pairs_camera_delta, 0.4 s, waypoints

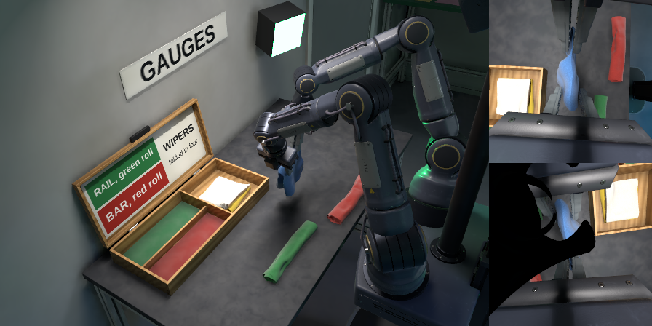R 159 -50 1427, -7 83 55, -80 -38 47, 6. L 118 17 1397, 24 48 84, 81 37 -45, 32. Base. Camera 1068, -7 -79 -62

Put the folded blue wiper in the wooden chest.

R: position x=+0 y=+0 z=+0 grip=+1 | L: position x=+0 y=-1 z=+0 grip=-8 | base forward=+0 left=+0 turn_left=+0.0
